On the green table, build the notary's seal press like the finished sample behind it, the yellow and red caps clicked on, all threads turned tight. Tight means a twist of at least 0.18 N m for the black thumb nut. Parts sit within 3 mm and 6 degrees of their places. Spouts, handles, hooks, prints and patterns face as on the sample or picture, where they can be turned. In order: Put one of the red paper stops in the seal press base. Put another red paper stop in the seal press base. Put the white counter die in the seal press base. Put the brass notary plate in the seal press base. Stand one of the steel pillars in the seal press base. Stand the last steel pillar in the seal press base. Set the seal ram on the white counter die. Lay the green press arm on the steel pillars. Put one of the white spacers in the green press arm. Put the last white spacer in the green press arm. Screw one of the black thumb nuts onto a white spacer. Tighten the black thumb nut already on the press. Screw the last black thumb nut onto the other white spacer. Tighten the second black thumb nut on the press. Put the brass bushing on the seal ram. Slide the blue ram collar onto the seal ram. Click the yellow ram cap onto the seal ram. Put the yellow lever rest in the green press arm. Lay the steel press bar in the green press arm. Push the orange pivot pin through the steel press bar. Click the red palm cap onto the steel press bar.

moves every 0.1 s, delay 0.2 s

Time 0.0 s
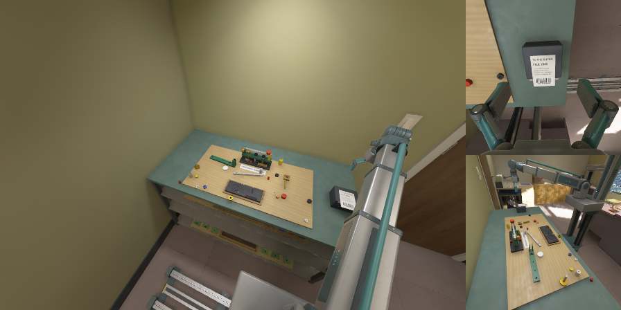C543 R663652375500600500593500463096e647600356

hold
B500504500
B500515500
B500529500
B499543500
B499554500
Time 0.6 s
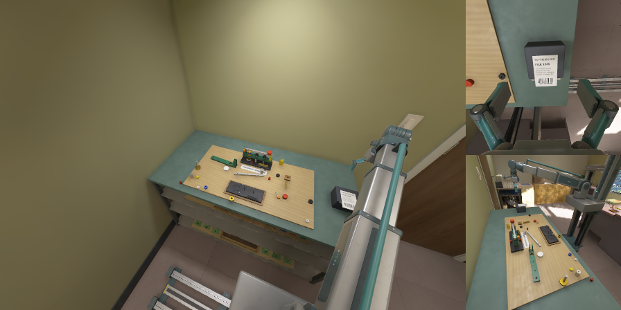C544 R661650378500600500593500463096e645598359

B500560500
B500562500
B499560500
B499554500
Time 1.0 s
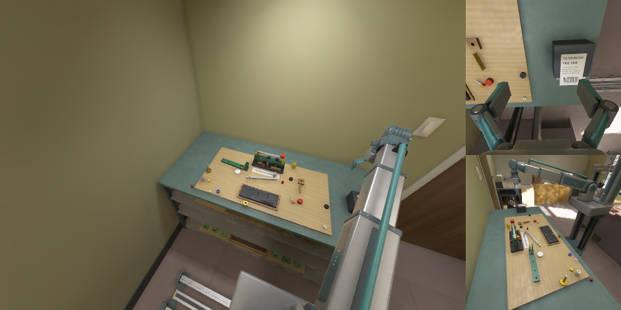C543 R657648383500600500593500463096e641595364

B500544500
B500532500
B500517500
hold
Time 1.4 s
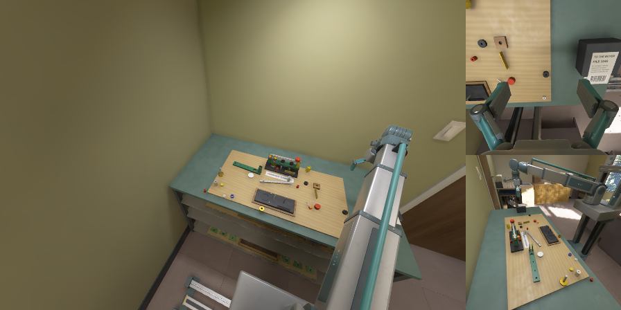C543 R662649377500600500593500464096e646597357

hold
hold
hold
hold
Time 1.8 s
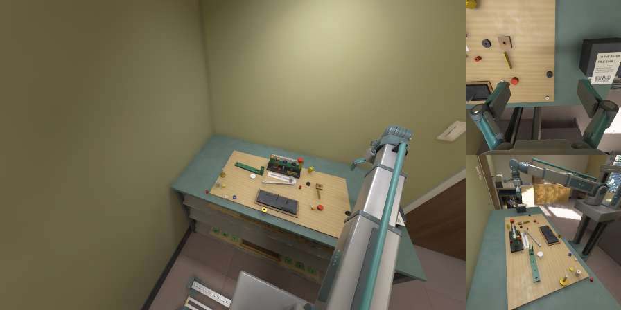C544 R662650378500600500593500464096e646598359

hold
hold
hold
R495504502500500500460
R488509503500500500460
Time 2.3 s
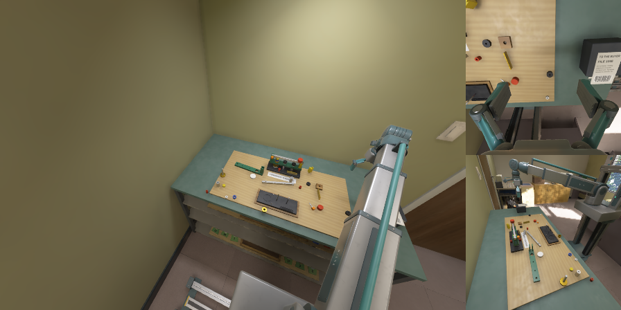C544 R662650378500600500593500464096e646598359

R474518507500500500460
R461527511
R450534514500500500460
R444539516500500500460
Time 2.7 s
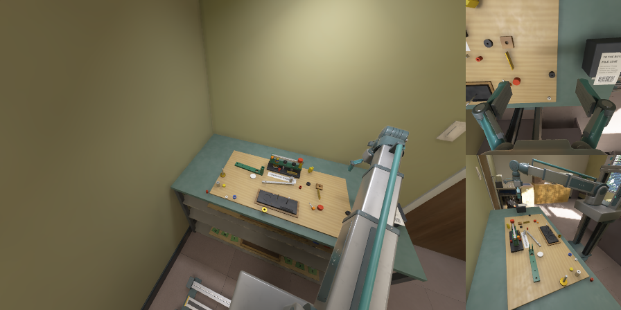C544 R657653379500600500593500464083e641602360

R441541516500500500470
R440542516
R439542516
R438542517
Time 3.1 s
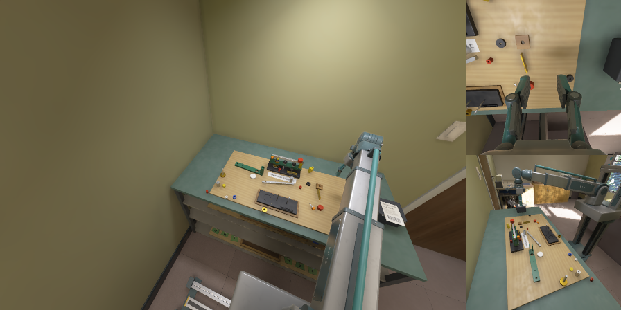C544 R640665384500600500593500464033e625612364

R438542517
R439542517
R441541516
R446538514
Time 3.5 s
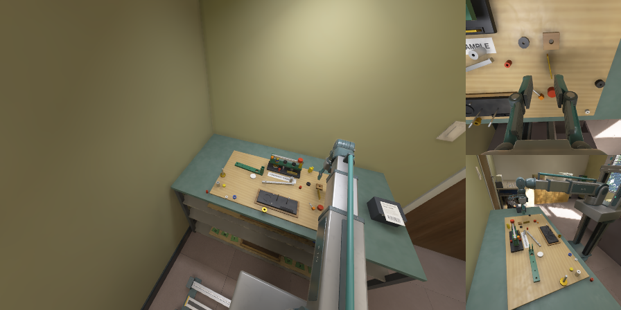C544 R621678389500600500593500464033e608624367

R456530512
R469521508
R481512505
R491506502
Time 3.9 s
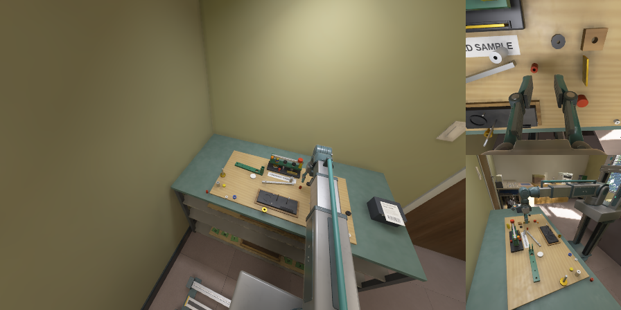C544 R605690394500600500593500464033e596632370

hold
R499501501
hold
hold
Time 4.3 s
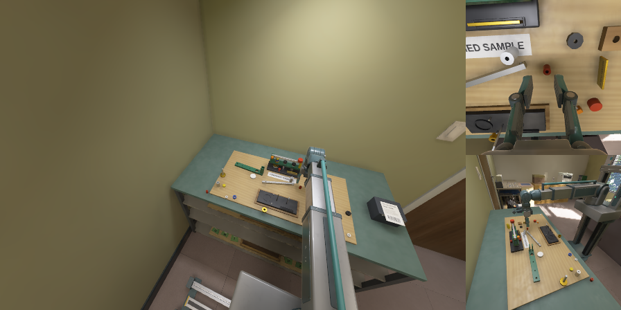C544 R602692394500600500593500464033e594634371

R500500500
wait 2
R502503499
R503507498
R505515497
R505522497500500499500
R504525498
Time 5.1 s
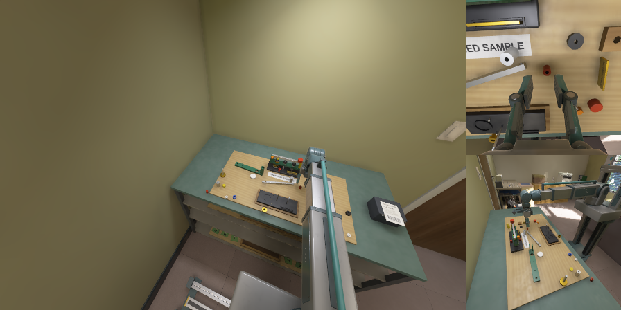C544 R602693394500600500593500464033e594635370

R502524499
R501519500
R501514500
R500509500
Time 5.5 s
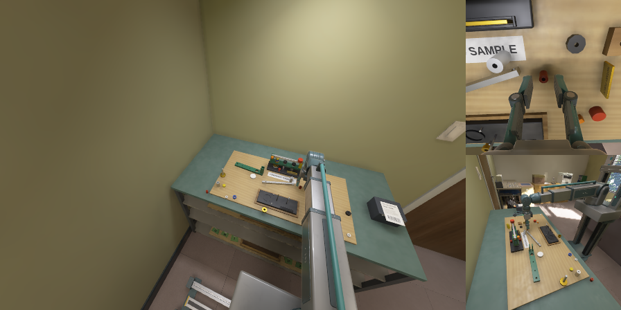C544 R604700394501600500593499464033e595641370

hold
hold
R500500500500500500467
hold
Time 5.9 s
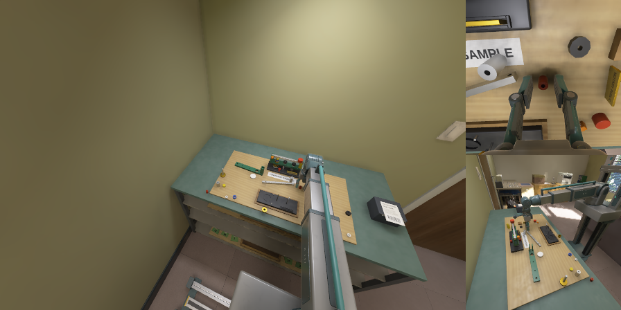C544 R604703394501600500593499464033e595643370

hold
hold
hold
hold
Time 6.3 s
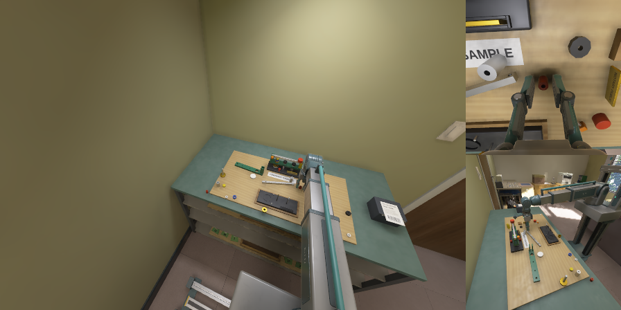C544 R604703394501600500593499464016e595643370

hold
hold
hold
hold
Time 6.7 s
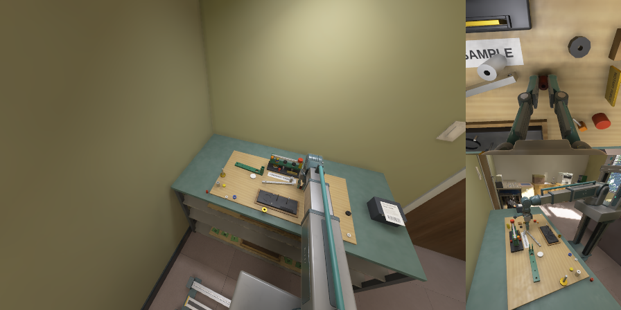C544 R604703394501600500593499464014e595643370

R499494499
R497488499
R490481496
R480478493
R464480487
R450484482
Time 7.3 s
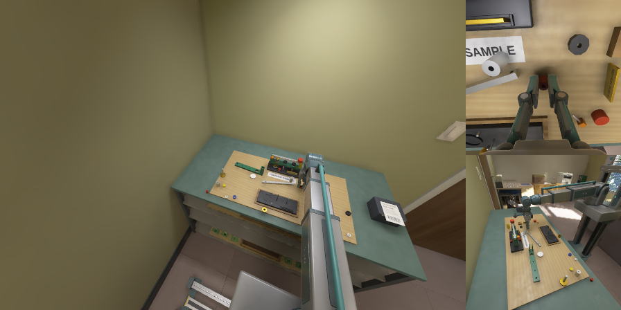C544 R602699393501600500593499464014e593639369

R440488479
R435490477
R433492477
R433493477500499501500
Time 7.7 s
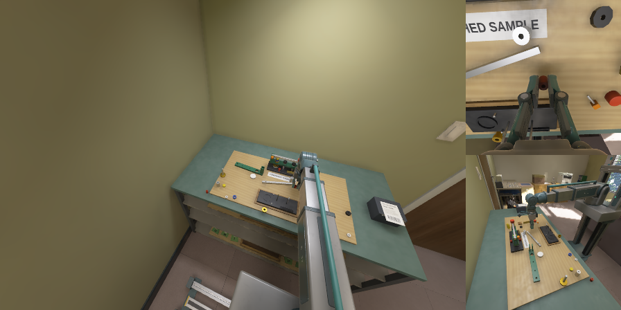C544 R587694388501600500593499464014e578635363

R436495478
R442498479
R456503484
R470507489
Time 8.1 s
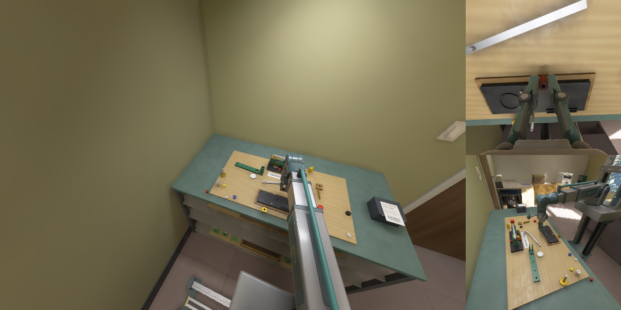C544 R567692381501600500593499464014e561634355

R484507494
R492505497
hold
R499501500
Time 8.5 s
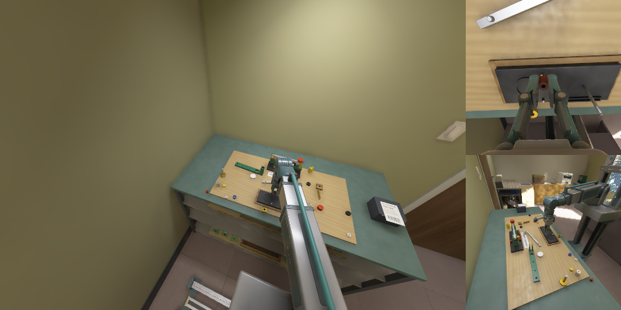C544 R558694377501600500593499464014e555635352

hold
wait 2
R502502502
R503505503
R503507503
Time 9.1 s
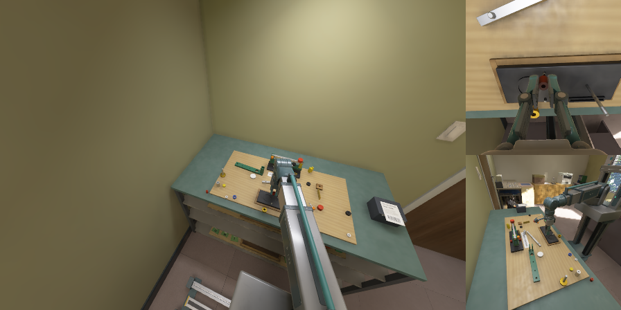C544 R557694377500600500593500464014e555636352

R502509502
R501510501
R500510500
hold
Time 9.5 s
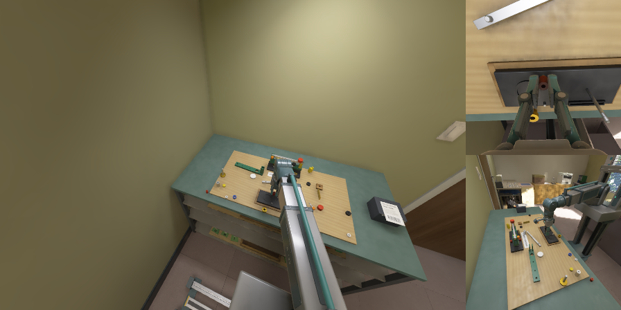C544 R558697378500600500593500464014e556638353

hold
hold
hold
R500501500500500500511
hold
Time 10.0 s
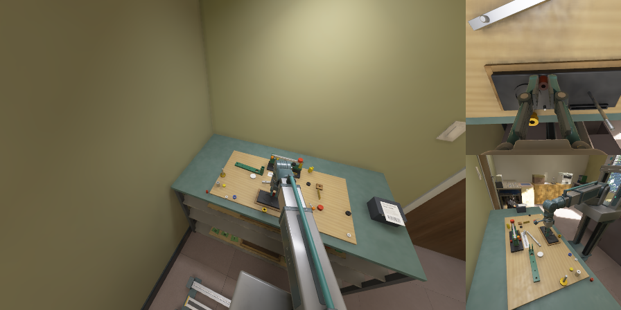C544 R558698378501600500593500464014e556639353

hold
hold
R500496500
R500490500
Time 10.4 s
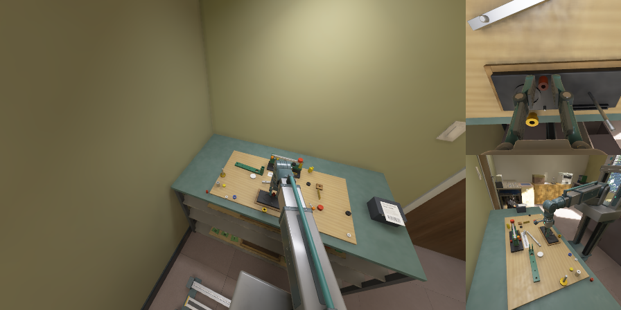C544 R558699378501600500593500464025e556639353

R500478500500500500508
R498463500500501500500
R495453500500502500500
R489450501500505500500
